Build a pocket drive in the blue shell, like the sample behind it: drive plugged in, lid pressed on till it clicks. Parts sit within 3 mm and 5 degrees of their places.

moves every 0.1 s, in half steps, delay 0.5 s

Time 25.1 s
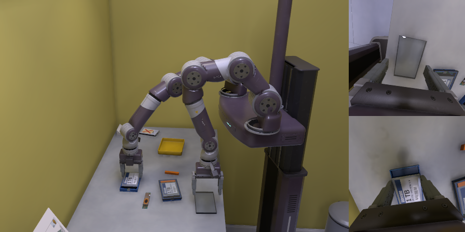C523 R454726603501599511600500494071e499621618 L533718559500600500400500499094e518593560

R514460503493488498500
R530464505489474500500
R558476512485450498500
R583490519486428497500
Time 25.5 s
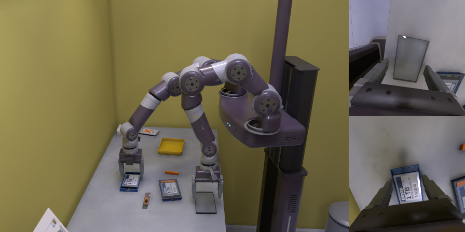C523 R454723603501599511600500494079e499619618 L534723559500600500400500500094e517598560

R597498525492416497500
R599500528497410497500
R602500528499408499500
R602502528500410500500
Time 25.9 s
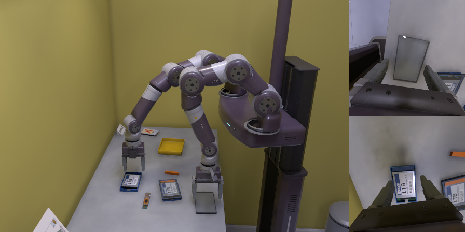C523 R462717605500600502598500521070e501606620 L534723559500600500400500500094e517598560

R594510525501418499500
R581522523501426499500
R559530516500446497500
R536532510499468499500
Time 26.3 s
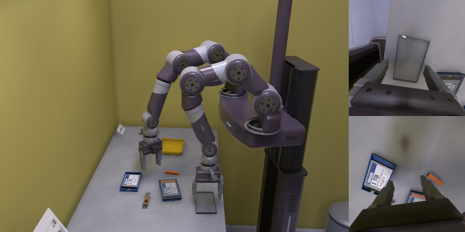C523 R480717610500600499571501570070e506596622 L534723559500600500400500500094e517598560

R518522505500486500500
hold
hold
R503496500500500500500
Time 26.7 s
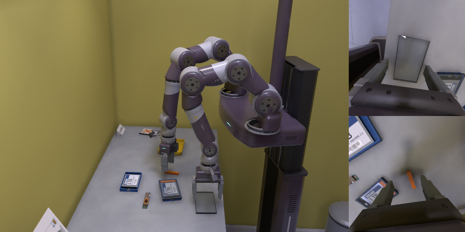C523 R497721614500600500526500596070e510595621 L534723559500600500400500500094e517598560

R503500500500500500462
R503510503
R501520504500498500500
R500520503
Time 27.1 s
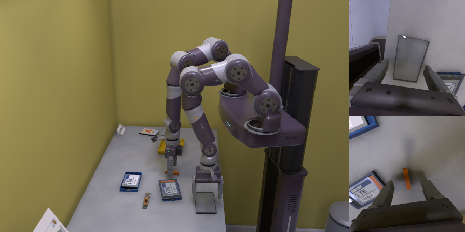C523 R499724615500600500520500598070e510598620 L534723559500600500400500500094e517598560

R501516501
R503510500
R503506500
hold
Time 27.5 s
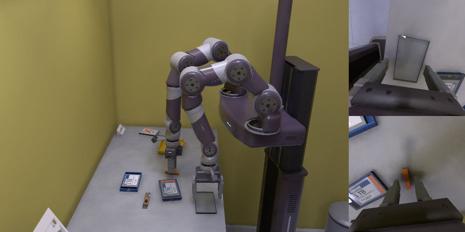C523 R499726615500600500520500598032e509600620 L534723559500600500400500500094e517598560

hold
hold
R501498501500500500477
hold
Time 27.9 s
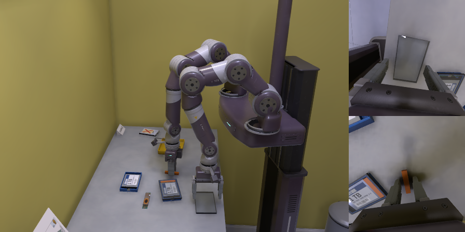C523 R499729615500600500519500598032e509602620 L534723559500600500400500500094e517598560

hold
hold
hold
hold
R503490500
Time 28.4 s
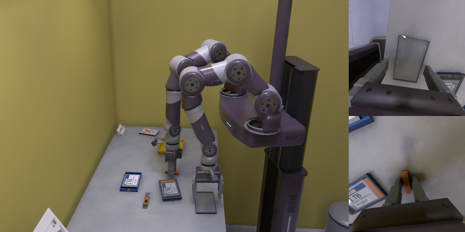C523 R499729615500600500519500598012e509602620 L534723559500600500400500500094e517598560

R503476500
R493462498
R475448496
R447450492500496500500
R413464485500492500500
R386482480500490500500
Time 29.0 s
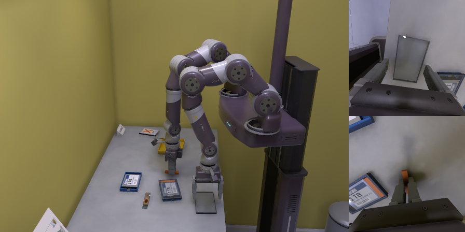C523 R499727615500600500519500598012e509600620 L534723559500600500400500500094e517598560

R373492478500490500500
R379496478501490501500
R389496480501492501500
R411504484500494503500
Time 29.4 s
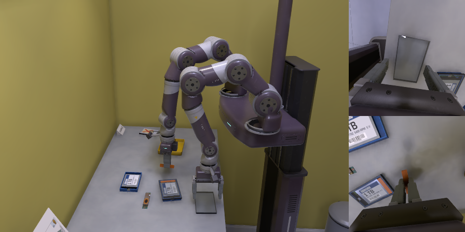C523 R488718613500600500516500599012e508594622 L534723559500600500400500500094e517598560

R441516489500494503500
R470518495
R490510498
hold
